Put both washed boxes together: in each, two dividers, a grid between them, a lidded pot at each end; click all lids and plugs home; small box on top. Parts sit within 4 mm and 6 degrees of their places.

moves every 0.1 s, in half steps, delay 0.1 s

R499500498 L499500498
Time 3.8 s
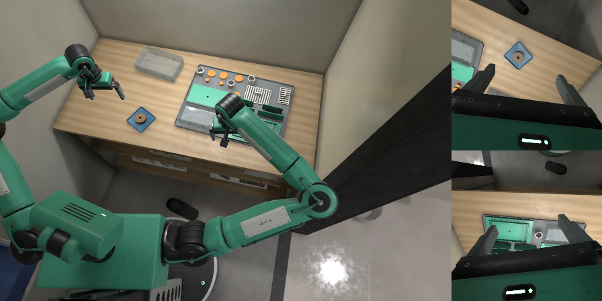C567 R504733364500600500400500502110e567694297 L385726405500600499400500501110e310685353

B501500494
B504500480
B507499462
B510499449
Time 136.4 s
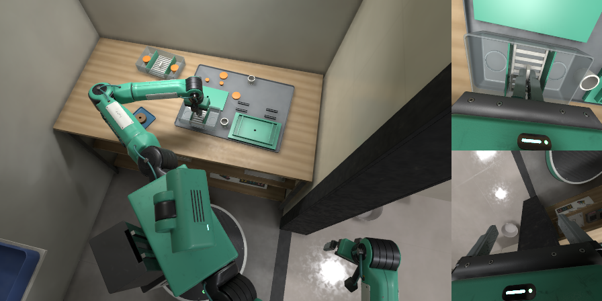C567 R594733260500600500411500545110e579694169 L467793425500600500596500472005e376735412

L500512500
L499512498
L499512498
L499512498
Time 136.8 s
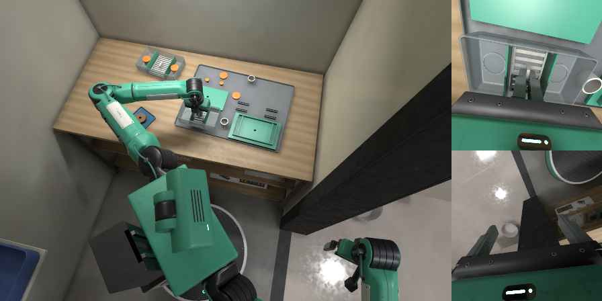C567 R594733260500600500411500545110e579694169 L467795426500600500596500472005e376735413

L499512498
L497512499e499508498
L497512499
L500510500
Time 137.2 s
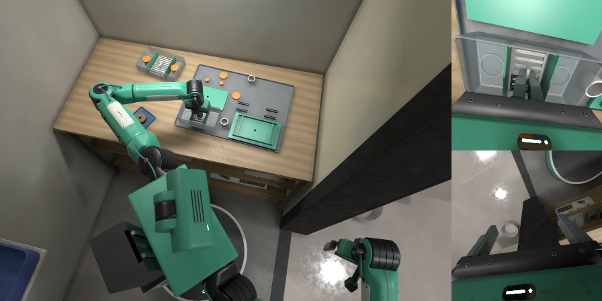C567 R594733260500600500411500545110e579694169 L467798425500600500596500472005e376736413

hold
L497500499
L497500499
hold
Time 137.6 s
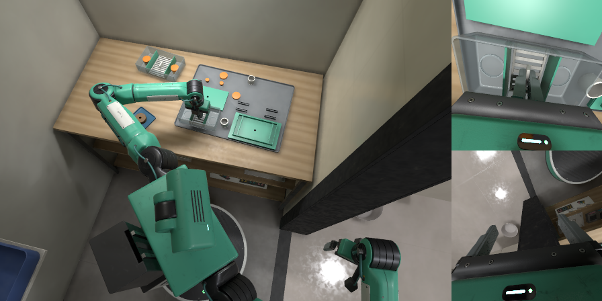C567 R594733260500600500411500545110e579694169 L467798426500600500596500472005e376736413

hold
hold
hold
L499502498500500500511
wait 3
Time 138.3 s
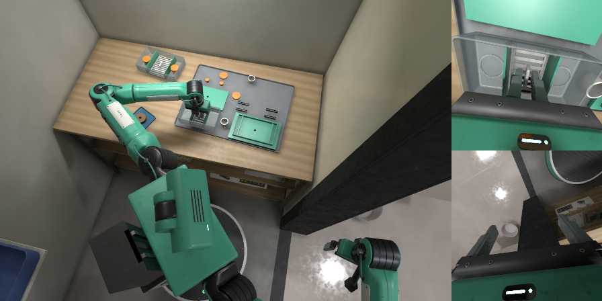C567 R594733260500600500411500545110e579694169 L467798425500600500596500472016e376736413

L500490500
L500462500
L507442505500502500500
L527440518499506498500
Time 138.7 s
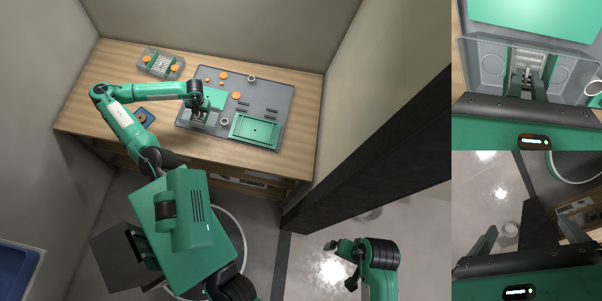C567 R594733260500600500411500545110e579694169 L468793426500600500596500472016e377735413

L551452535500512500536
L570472552500518500500
L584488561500520500500
L587496562500520500500
